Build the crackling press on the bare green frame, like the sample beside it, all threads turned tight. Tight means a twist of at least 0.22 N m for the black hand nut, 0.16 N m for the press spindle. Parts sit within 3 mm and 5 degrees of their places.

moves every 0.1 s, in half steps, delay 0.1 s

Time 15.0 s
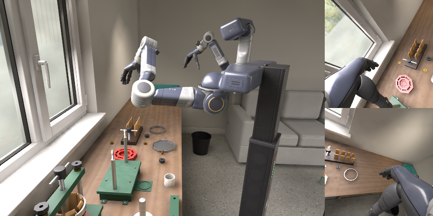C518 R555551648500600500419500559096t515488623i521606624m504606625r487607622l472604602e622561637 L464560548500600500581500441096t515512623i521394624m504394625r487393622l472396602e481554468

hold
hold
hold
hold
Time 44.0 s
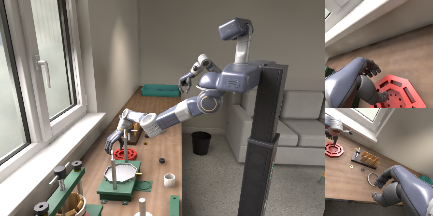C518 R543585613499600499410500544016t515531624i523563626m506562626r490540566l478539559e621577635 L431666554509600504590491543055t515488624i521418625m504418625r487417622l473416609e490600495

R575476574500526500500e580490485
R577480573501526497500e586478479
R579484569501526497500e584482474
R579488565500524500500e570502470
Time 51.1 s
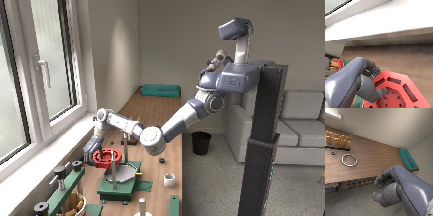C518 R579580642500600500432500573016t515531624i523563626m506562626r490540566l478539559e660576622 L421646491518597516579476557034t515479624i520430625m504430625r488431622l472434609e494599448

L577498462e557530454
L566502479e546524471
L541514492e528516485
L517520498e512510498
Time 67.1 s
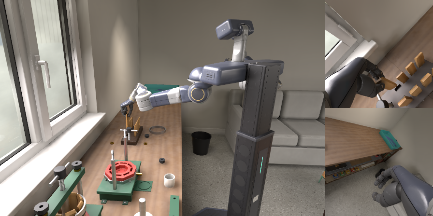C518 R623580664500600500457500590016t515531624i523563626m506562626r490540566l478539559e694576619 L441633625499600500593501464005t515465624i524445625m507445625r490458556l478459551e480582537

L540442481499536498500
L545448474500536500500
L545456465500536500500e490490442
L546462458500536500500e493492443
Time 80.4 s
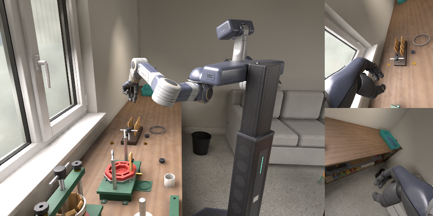C518 R623580664500600500457500590016t515531624i523563626m506562626r490540566l478539559e693576620 L463582550499600500559501419016t515469625i524438626m506438625r490460566l479461560e503549456

L530484527501472497500e472496524
L525488521502480499500e477498521
L515494510500490500500e488496511
Le494500505
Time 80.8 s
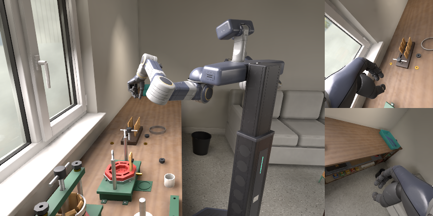C518 R623580664500600500457500590016t515531624i523563626m506562626r490540566l478539559e693576620 L468580555500600500571500429016t515469625i524438626m506438625r490460566l479461560e499548460

hold
hold
hold
hold
Le493512504
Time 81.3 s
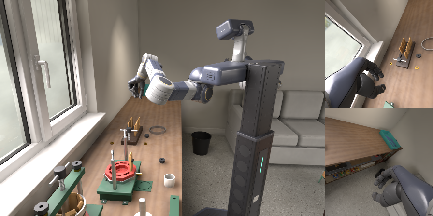C518 R623580664500600500457500590016t515531624i523563626m506562626r490540566l478539559e693576620 L468580555500600500571500429016t515469625i524438626m506438625r490460566l479461560e499548460

Le484530508
Le479542511
hold
Le493514504
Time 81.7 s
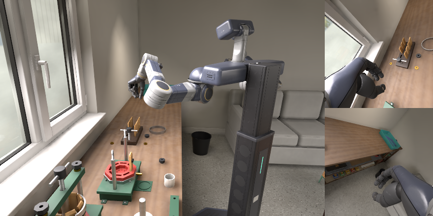C518 R623580664500600500457500590016t515531624i523563626m506562626r490540566l478539559e693576620 L468580555500600500571500429016t515469625i524438626m506438625r490460566l479461560e496554462

hold
hold
hold
B502498503
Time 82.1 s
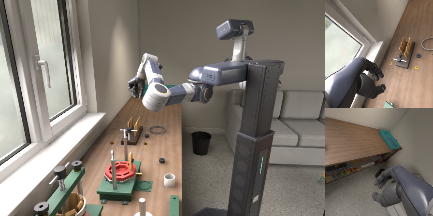C518 R623580664500600500457500590016t515531624i523563626m506562626r490540566l478539559e693576620 L468580555500600500571500429016t515469625i524438626m506438625r490460566l479461560e495556462

B509490515
B518478533
B527468549
B534462558
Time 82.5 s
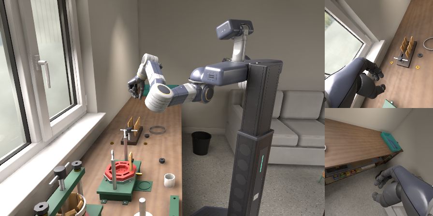C518 R617579668500600501453499588016t515531624i523563626m506562626r490540566l478539559e690576630 L468580552500600501574500433016t515469625i524438626m506438625r490460566l479461560e500556463

B537459562
B536461561
B531466553
B523474540
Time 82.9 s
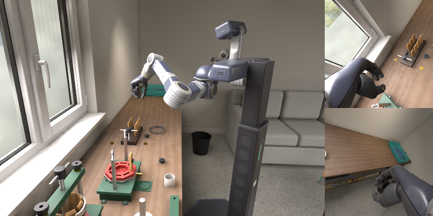C518 R596581695500600499437500578016t515531624i523563626m506562626r490540566l478539559e674576667 L471580553500600500585500448016t515469625i524438626m506438625r490460566l479461560e518556468

B513485524
hold
hold
hold
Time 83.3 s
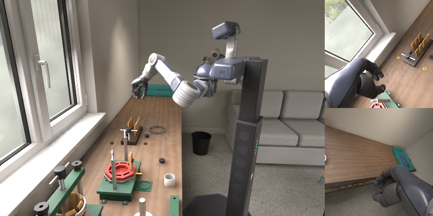C518 R584581703500600500431500572016t515531624i523563626m506562626r490540566l478539559e665576683 L472580551500600500589500455016t515469625i524438626m506438625r490460566l479461560e527556471

hold
hold
hold
hold
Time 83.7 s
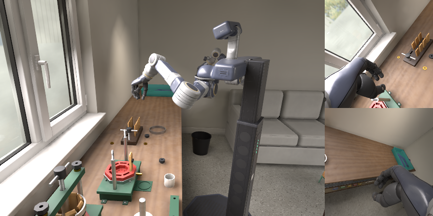C518 R585580702500600500431500573016t515531624i523563626m506562626r490540566l478539559e665576682 L472580550500600500589500455016t515469625i524438626m506438625r490460566l479461560e526556471

hold
hold
hold
L498516517500498500500t500503500i500497500m500497500
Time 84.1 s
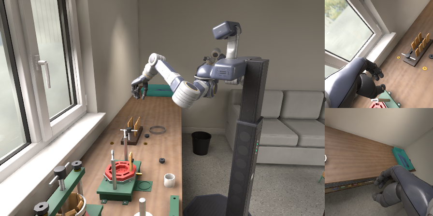C518 R585580702500600500431500573016t515531624i523563626m506562626r490540566l478539559e665576682 L472580550500600500589500455016t515469625i524438626m506438625r490460566l479461560e526556471

L491534539500494500500
L486548555500492500500
L485560567500490500500
L485566574501488502500e435496548
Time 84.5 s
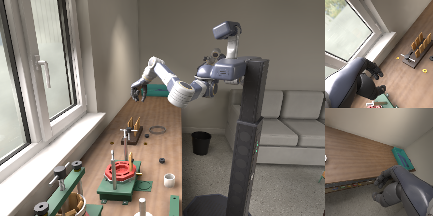C518 R585580702500600500431500573016t515531624i523563626m506562626r490540566l478539559e665576682 L469588560501600500591499459021t515472625i524435626m506435625r490460566l479461560e516556477

L483568575501488502500
L483566575500488500500
L483566575500488500500
L483568575501488502500
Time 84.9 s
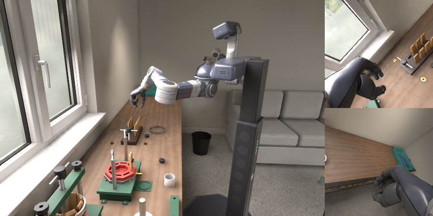C518 R585580702500600500431500573016t515531624i523563626m506562626r490540566l478539559e665576682 L465604577501600500595499467022t515472625i524435626m506435625r490460566l479461560e501558492

L483568575501488502500e445528583
Re498500501 L483568575501490502500e453528586
L483568575501490502500e461534584
L483568575500488500500e467538587
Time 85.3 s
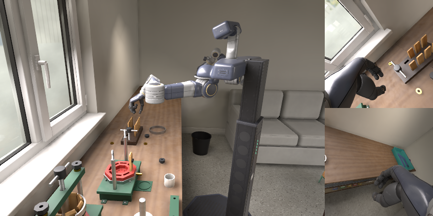C518 R585580702500600500431500573016t515531624i523563626m506562626r490540566l478539559e665576682 L461620594500600500597500476022t515472625i524435626m506435625r490460566l479461560e490565511

L483566575500488500500e474540593
L483566575501488502500e482538591
L484566572501488502500
L486558564501490502500
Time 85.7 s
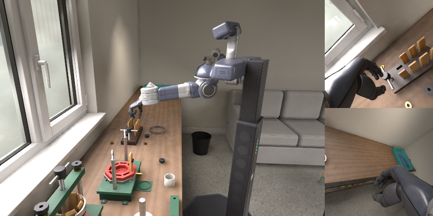C518 R585580702500600500431500573016t515531624i523563626m506562626r490540566l478539559e665576682 L458633609501600500599499484022t515472625i524435626m506435625r490460566l479461560e487572526

L488548554501492502500
L489536540500494500500
L492526527500496500500
L496512514
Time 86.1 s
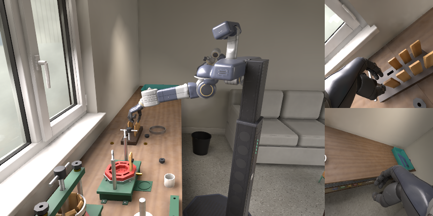C518 R585580702500600500431500573016t515531624i523563626m506562626r490540566l478539559e665576682 L455645622500600499600499490022t515472625i524435626m506435625r490460566l479461560e487579541

hold
hold
hold
hold
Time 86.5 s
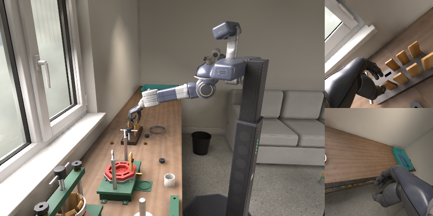C518 R585580702500600500431500573016t515531624i523563626m506562626r490540566l478539559e665576682 L454646624500600500600500491022t515472625i524435626m506435625r490460566l479461560e487580544

hold
L500498496
hold
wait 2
L501520497e502504504
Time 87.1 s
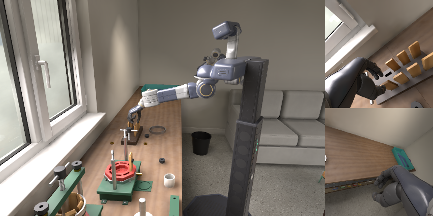C518 R585580702500600500431500573016t515531624i523563626m506562626r490540566l478539559e665576682 L454646624500600500600500491022t515472625i524435626m506435625r490460566l479461560e487580544

L501540497503502501500e504514503
L503544496
L502536495500502500500
L500520496
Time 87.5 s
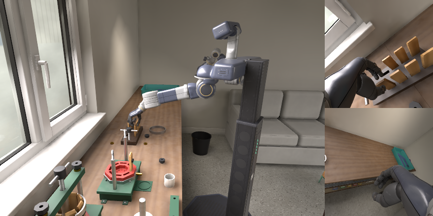C518 R585580702500600500431500573016t515531624i523563626m506562626r490540566l478539559e665576682 L454653624500600501599500490022t515472625i524435626m506435625r490460566l479461560e488582544

hold
hold
Lt500494500i500505500m500504500
Li500506500
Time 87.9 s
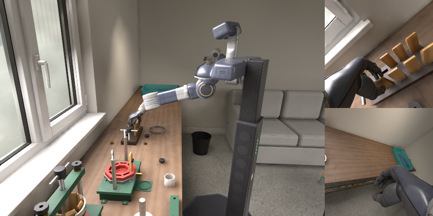C518 R585580702500600500431500573016t515531624i523563626m506562626r490540566l478539559e665576682 L454656623500600500599500489020t515471625i524436626m506436625r490460566l479461560e488584544

Lt500494500i500506500m500505500
Lt500495500i500507500m500505500
Lt500495500i500506500m500505500
Lt500499499i500504499m500505500
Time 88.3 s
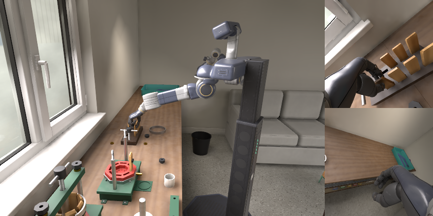C518 R585580702500600500431500573016t515531624i523563626m506562626r490540566l478539559e665576682 L454656623500600500599500489008t515465625i524443626m506441625r490460566l479461560e488584544

Lt500497499i500504499m500501500
Lt501491497i499505498m500502498r500500499l500500499
Lt502484495i498507497m500503497r500500497l500500497
Lt502482494i498508497m500506497l501500497
